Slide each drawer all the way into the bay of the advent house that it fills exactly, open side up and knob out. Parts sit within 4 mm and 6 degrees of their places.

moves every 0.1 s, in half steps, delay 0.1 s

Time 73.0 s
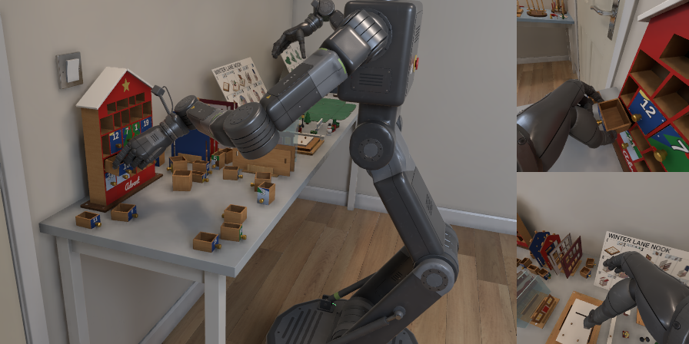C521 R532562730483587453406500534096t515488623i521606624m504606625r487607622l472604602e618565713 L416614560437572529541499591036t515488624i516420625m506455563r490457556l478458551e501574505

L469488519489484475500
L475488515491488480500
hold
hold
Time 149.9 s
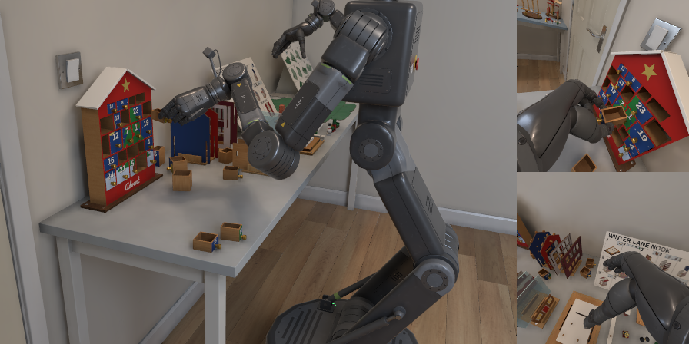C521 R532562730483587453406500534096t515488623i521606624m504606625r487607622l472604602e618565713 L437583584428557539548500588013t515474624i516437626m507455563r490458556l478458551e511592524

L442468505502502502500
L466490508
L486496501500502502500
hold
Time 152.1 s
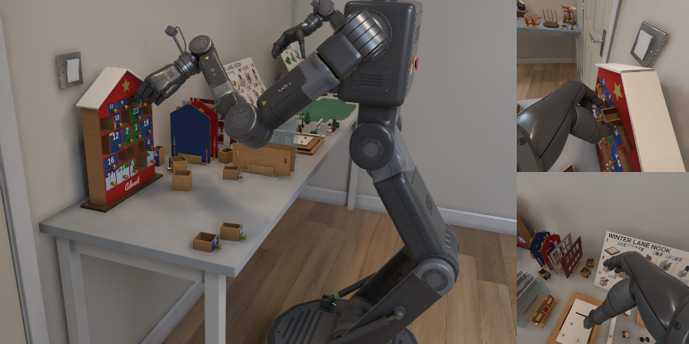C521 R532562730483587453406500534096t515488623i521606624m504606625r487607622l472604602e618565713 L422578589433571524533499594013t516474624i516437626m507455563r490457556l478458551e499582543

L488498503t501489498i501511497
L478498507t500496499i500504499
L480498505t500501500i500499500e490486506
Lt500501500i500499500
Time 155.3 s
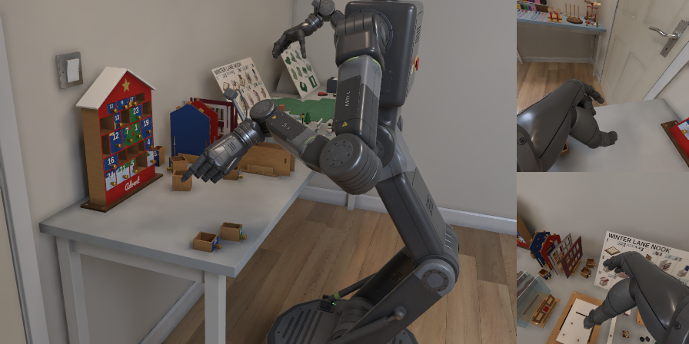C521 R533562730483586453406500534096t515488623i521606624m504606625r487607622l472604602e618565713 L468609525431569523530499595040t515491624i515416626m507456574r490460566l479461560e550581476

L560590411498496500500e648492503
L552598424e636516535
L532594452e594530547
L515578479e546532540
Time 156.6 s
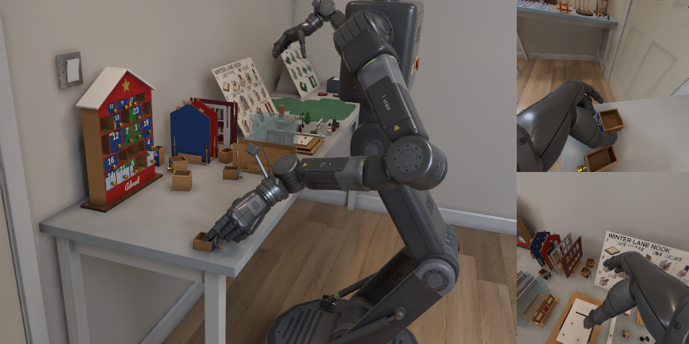C521 R533562730483587453406500534096t515488623i521606624m504606625r487607622l472604602e618565713 L480635507431569521529500596040t515491624i515416626m507456574r490460566l479461560e582580479

hold
hold
L498510498t500497500i500502500
L500522498t500495500i500504500
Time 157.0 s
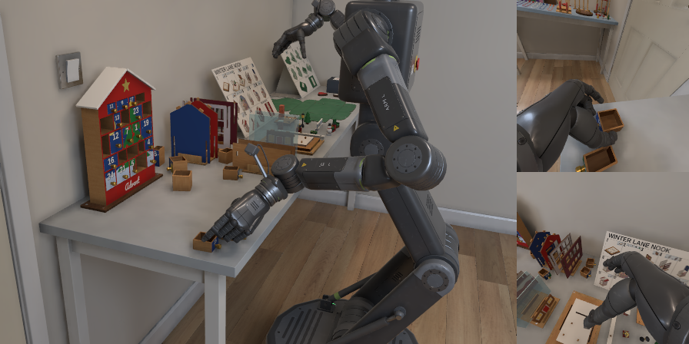C521 R533562730483587453406500534096t515488623i521606624m504606625r487607622l472604602e618565713 L480635507431569521529500596040t515491624i515416626m507456574r490460566l479461560e582580479

L500526500500498498500
L500524500t500496500i500504500
L498520500t500497500i500505500
L498514500t500497500i500505500e508508510
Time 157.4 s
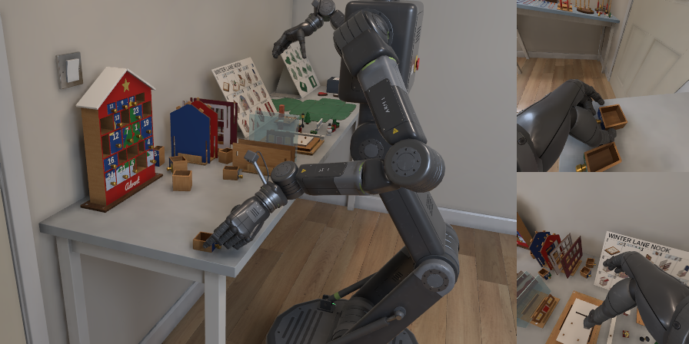C521 R533562730483587453406500534096t515488623i521606624m504606625r487607622l472604602e618565713 L480640507431570520528500596031t515485624i515422626m507456574r490460566l479461560e582583481

L498506500t500497500i500506500e508506508
L498502498t500496500i500506500
Lt500496500i500506500
Li500505499
Lt501486498i502514497m500500498r500500497l500500498
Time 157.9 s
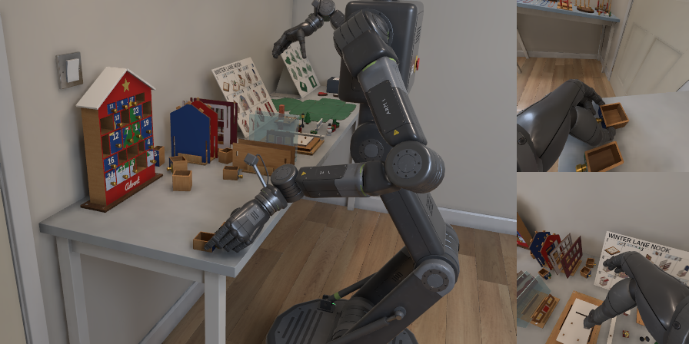C521 R533562730483587453406500534096t515488623i521606624m504606625r487607622l472604602e618565713 L480641507431569520528500596026t515483624i515427626m507456574r490460566l479461560e583584483

L498496502t502477495i503522494m500500497l501500497
L493470512500502502500t502475494i503523493m500500497r500500497e508502506
L487440529500504504500t502474493i503525492m500500497r500500497l501499497
L471426565502504504500m500500497r500500497
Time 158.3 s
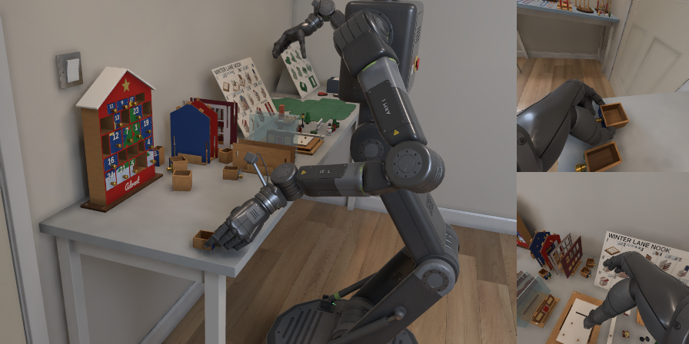C521 R532562730483587453406500534096t515488623i521606624m504606625r487607622l472604602e618565713 L480637508431569521529500596024t515481624i516428625m507456571r490460563l479461557e584584483

L457424598504506506500t502475494m500500497r500500497l500500498e454544532
L448430618504506506500m500500497r500500497l500500498e437560551
L448432620502506506500e429564567
L446432620502506506500m500500497r500499497l500499498e422562578
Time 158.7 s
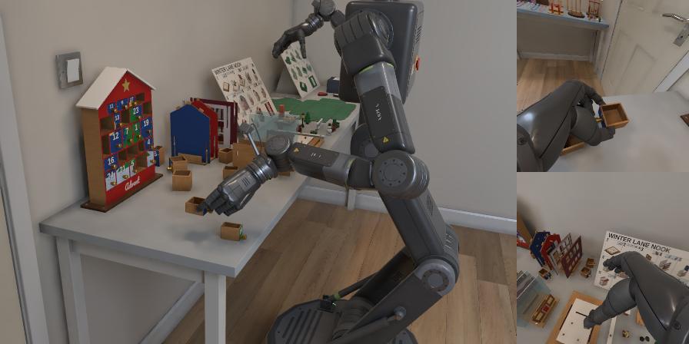C521 R532562730483587453406500534096t515488623i521606624m504606625r487607622l472604602e618565713 L471622528429566525532500595024t515481624i516428625m507456567r490460560l479460554e572595493

L448432618502506506500e416556588
L446430618502506506500e411548598
L446428616502508504500m500499498r500499499l500499499e407538604
L442426613504506504500e405524607
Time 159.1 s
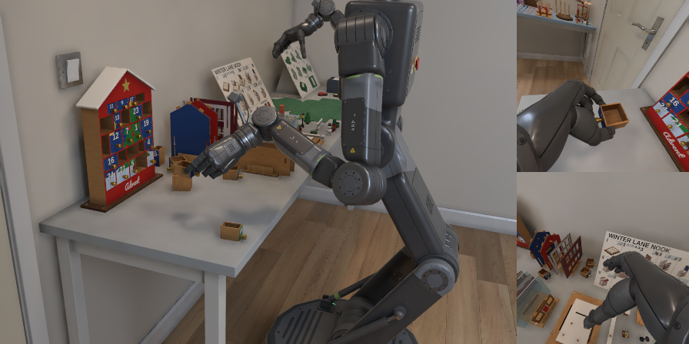C521 R533562730483587453406500534096t515488623i521606624m504606625r487607622l472604602e618565713 L462610550427563527535500594024t515481624i516428625m507456564r490459557l478460552e559604508

L442424613504506504500e401508605
L441420609504506506500r499499499l500499499e395492599
L439420607504506506500e399480597
L433422601502506506500e407470600
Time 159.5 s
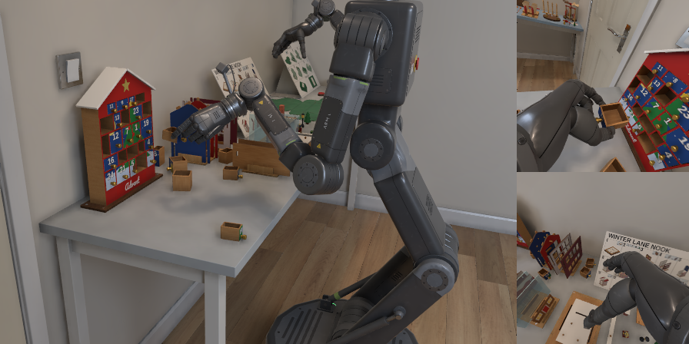C521 R532562730483587453406500534096t515488623i521606624m504606625r487607622l472604602e618565713 L449592576426559532540500592025t515481624i516428625m507455563r490458556l478458551e533605534

L429426595502506506500e417462594
L430448571502506504500e435462569
L438470545504504502500e446466535
L461490516e466480508
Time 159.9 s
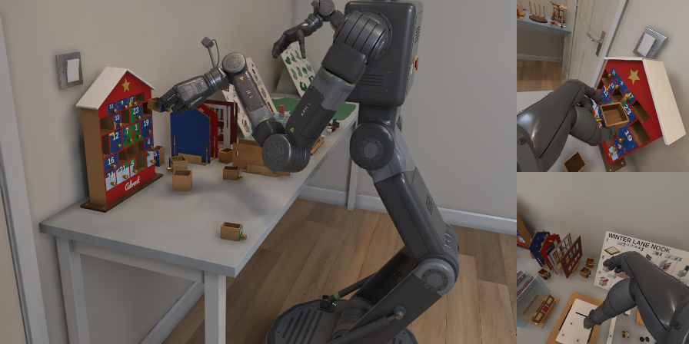C521 R532562730483587453406500534096t515488623i521606624m504606625r487607622l472604602e618565713 L435579594426557535543500590024t515481624i516428625m507455563r489458556l478458551e519597549

hold
L500500496t503474494
hold
hold
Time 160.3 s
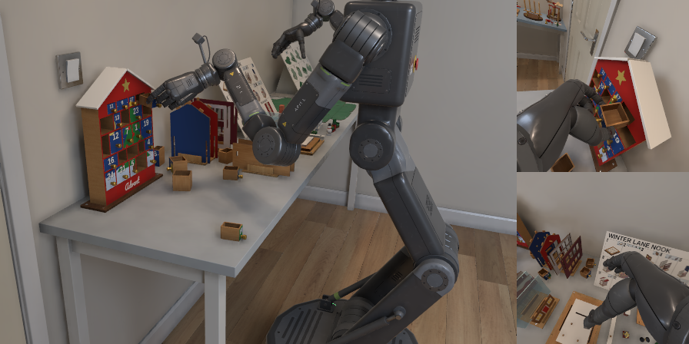C521 R532562730483587453406500534096t515488623i521606624m504606625r487607622l472604602e618565713 L432579596426556536543499590024t515481624i516428625m507455563r489458556l478458551e517596549

hold
hold
L500498494
L502498494
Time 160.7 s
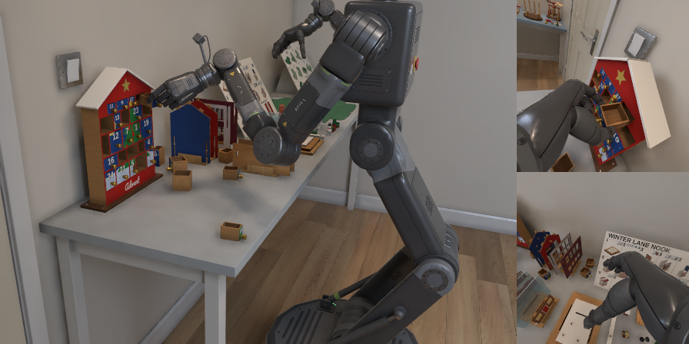C521 R532562730483587453406500534096t515488623i521606624m504606625r487607622l472604602e618565713 L432579596426556536543499590024t516481624i516428625m507455563r489458556l478458551e517596549

hold
hold
hold
L492502502
L486502505502500500500
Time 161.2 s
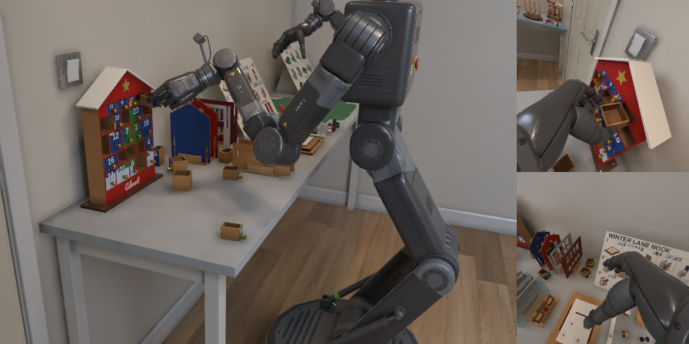C521 R532562730483587453406500534096t515488623i521606624m504606625r487607622l472604602e618565713 L432579596426556536543500590024t516481624i516428625m507455563r489458556l478458551e517596549

L484502503e490492500
L484500501500498496500e478486495
L476492507493490482500e453460526
L471484519488480467500e441440565
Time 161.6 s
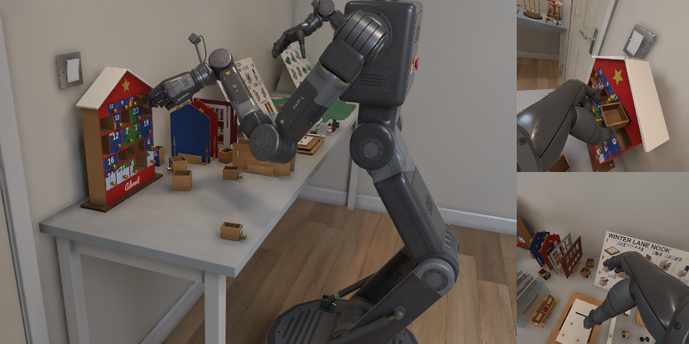C521 R532562730483587453406500534096t515488623i521606624m504606625r487607622l472604602e618565713 L428579597427560533541498591025t515482625i517429625m507455563r489458556l478458551e512593550

L479484517489484473500t504474493i502524493
hold
hold
L500498496
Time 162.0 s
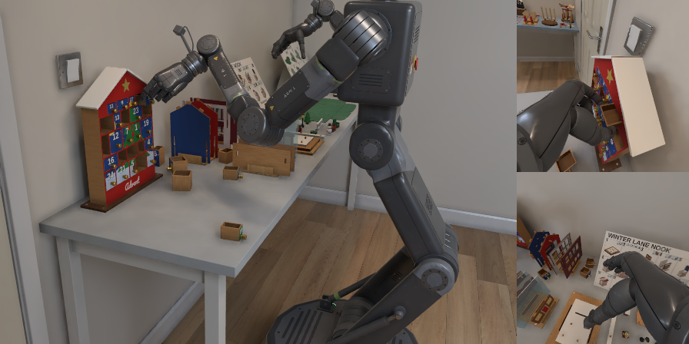C521 R532563731483586453406500534096t515488623i521606624m504606625r487607622l472604602e618565713 L425578599433570525534499594024t517481624i516428625m507455563r489458556l478458551e506586557

hold
L498498498t501487498i501513498
L494498500t500499500i500500501
L492498500t500501500i500499500
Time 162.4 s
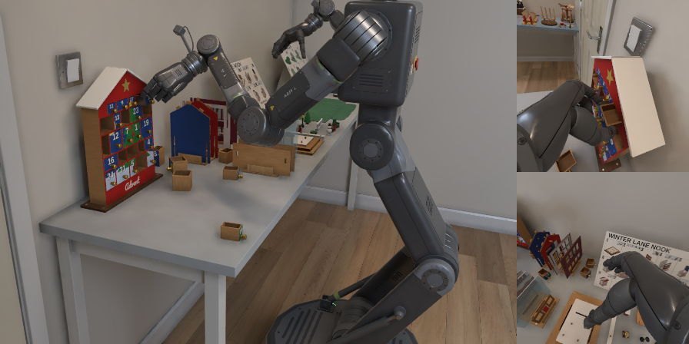C521 R532562730483587453406500534096t515488623i521606624m504606625r487607622l472604602e618565713 L425578599433570525534499594026t517482624i516427626m507455563r489458556l478458551e506586558

Lt500501500i500499500
L498500498t500502500i500499499
Lt500502500i500498500
L508500496t500508500i500491500m500501504r500500503l501502502
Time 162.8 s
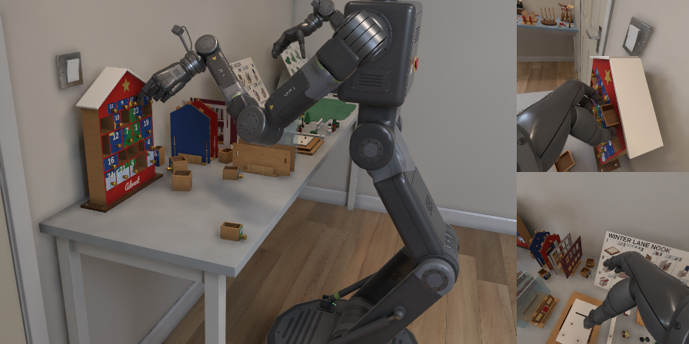C521 R532562730483587453406500534096t515488623i521606624m504606625r487607622l472604602e618565713 L424578599433570525534499594029t516484625i516425626m507455563r489458556l478458551e506586558

L520500491502498504500t499511500i500487500m500502507r500501504l500501503
L544504498504498508500t499508500m500502507r501503504l501502505
L569512513505500514500m500500506r500501505
L569514529505502516500i499498500m500499504r500501505l500500502
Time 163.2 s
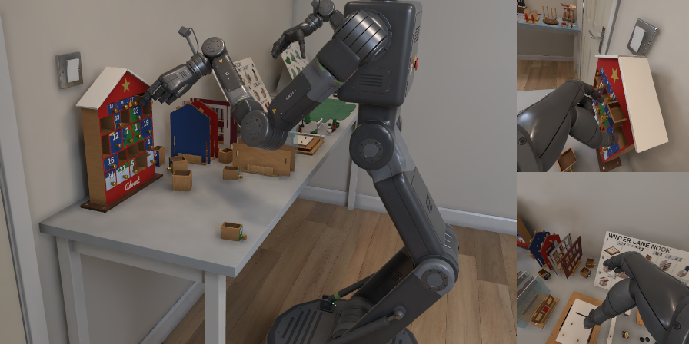C521 R532562730483587453406500534096t515488623i521606624m504606625r487607622l472604602e618565713 L432579600429565526534498594044t516494625i516413626m507457571r490460561l478460556e511591557

L540512534505500512500m499499503r500500504l500500502e526514507
L496506532504500506500
L463502526m500500501r500500502
L453500518500500500500r500500501l500500502
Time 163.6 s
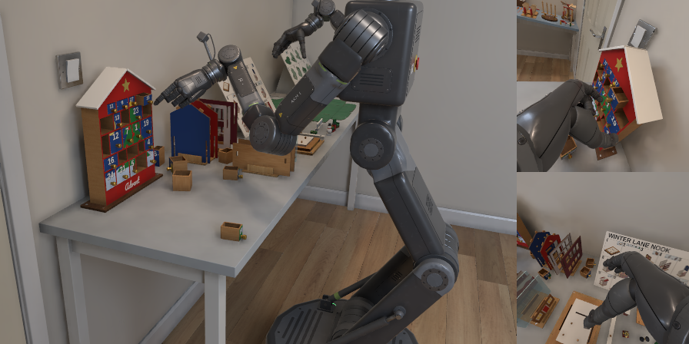C521 R532562730483587453406500534096t515488623i521606624m504606625r487607622l472604602e618565713 L434581607425560528534498594045t516494625i515412626m506456574r490460565l478460558e513591559

L465496510
L482498503l501500501
L492496500
L510502492498506496500l501501501
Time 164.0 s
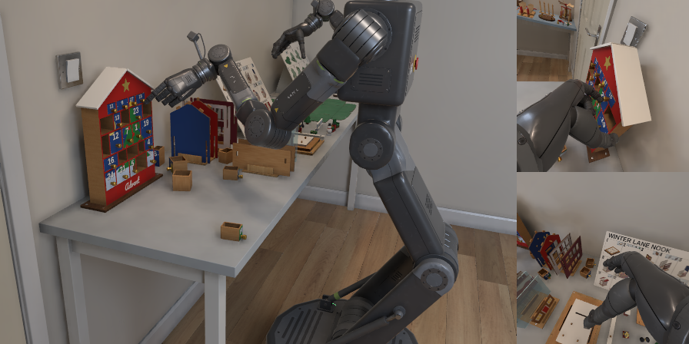C521 R532562730483587453406500534096t515488623i521606624m504606625r487607622l472604602e618565713 L429580609425561528534498594045t516494625i515412626m506457574r490460566l479460559e511589561

L537508482495514488500
L554530469487528475500e516530451
L554556465480544463500e515530433
L542576464472554457500e509522428
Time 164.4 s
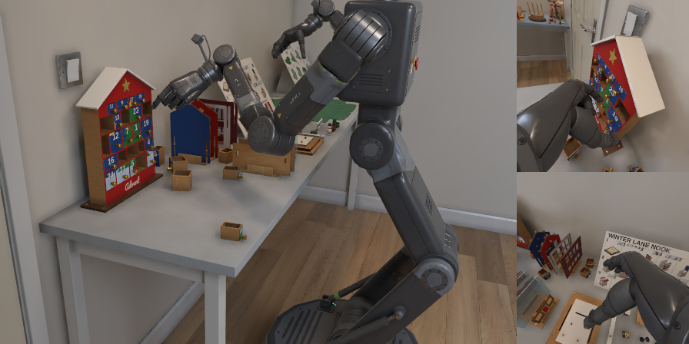C521 R532562730483586453406500534096t515488623i521606624m504606625r487607622l472604602e618565713 L438587604442574535550499586045t516494625i515412626m506457574r490460566l479461560e514594552

L532584467466558456500e501512434
L521586473460560458500e493502442
L517580479456560462500e484492451
L513572481452558468500
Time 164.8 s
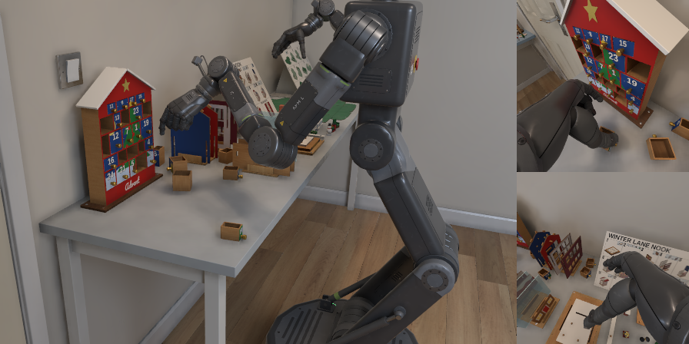C521 R532562730483587453406500534096t515488623i521606624m504606625r487607622l472604602e618565713 L445605599480594528581500559045t516494625i515412626m506457574r490460566l479461560e513595540

L513568481449558474500
L511562485447558479500
L511560488447558485500
L508560490450552490500
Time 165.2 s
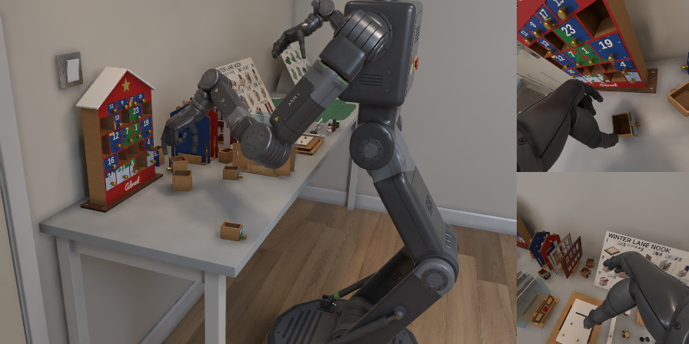C521 R532562730483587453406500534096t515488623i521606624m504606625r487607622l472604602e618565713 L448617595500600499596501526045t516494625i515412626m506457574r490460566l479461560e510592536

L506562494462540494500
L502546496476526499500
L500524498
L500504498
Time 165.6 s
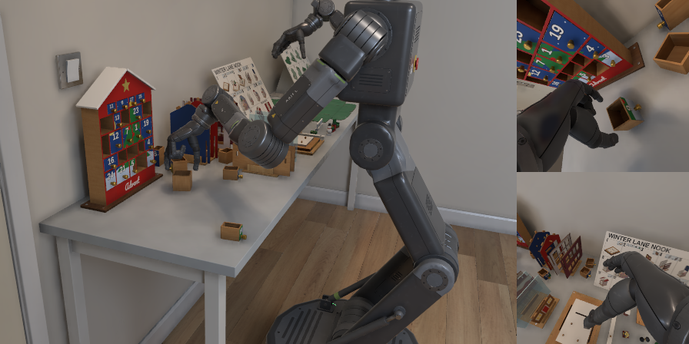C521 R532562730483587453406500534096t515488623i521606624m504606625r487607622l472604602e618565713 L449628593500597474600501500045t516494625i515412626m506457574r490460566l479461560e508591534

hold
hold
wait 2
L500510498500500498500t499496500i500503500
L500520498
